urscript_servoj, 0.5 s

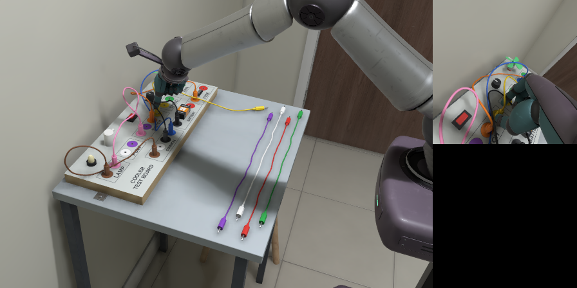R joints -9 56 -21 73 -29 32 102, 719 -132 887, 26 6 -96, 26 -97 1, 8, tips 15 31 125, 15 63 126, 6 43 73, -10 41 64, -22 39 59. Torso joints 670. Base. Camera 288 787 1534, 22 -76 -61, -94 -32 7
servoj([-0.1487, 0.9688, -0.3693, 1.2811, -0.5085, 0.5596, 1.7865])
rq_move(235)
set_thumb([0.015, 0.031, 0.125])
set_index([0.015, 0.063, 0.126])
set_middle([0.006, 0.043, 0.073])
set_ring([-0.010, 0.041, 0.064])
set_little([-0.022, 0.039, 0.059])
set_torso([0.670])
set_base([0.000, 0.000, 0.0000])

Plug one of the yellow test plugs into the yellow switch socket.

servoj([-0.1098, 0.9958, -0.3071, 1.1561, -0.4883, 0.7576, 1.6531])
rq_move(237)
set_thumb([0.015, 0.031, 0.124])
set_index([0.015, 0.062, 0.125])
set_middle([0.006, 0.043, 0.074])
set_ring([-0.010, 0.041, 0.065])
set_little([-0.021, 0.039, 0.059])
